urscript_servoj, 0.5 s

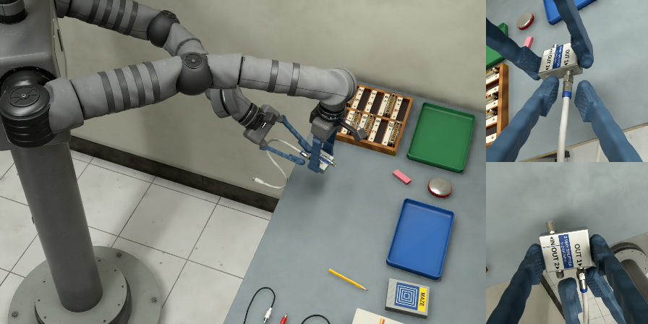R joints 90 -17 103 34 48 103 -3, 718 -220 926, -3 3 -100, -72 -70 0, 54. L joints 65 0 -81 76 35 -67 -142, 677 -193 918, 74 -37 -56, -67 -51 -54, 21. Camera 243 -1366 2241, 15 66 -74, 98 -21 2
servoj([1.5733, -0.2981, 1.7959, 0.5973, 0.8441, 1.7891, -0.0483]) # right
rq_move(145) # right
servoj([1.1271, 0.0013, -1.4181, 1.3275, 0.6172, -1.1629, -2.4821]) # left
rq_move(213) # left

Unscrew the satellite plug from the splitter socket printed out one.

servoj([1.5741, -0.2980, 1.7964, 0.5980, 0.8440, 1.7902, -0.0495]) # right
rq_move(165) # right
servoj([1.1680, -0.0950, -1.7894, 1.2319, 0.0900, -1.3184, -2.5959]) # left
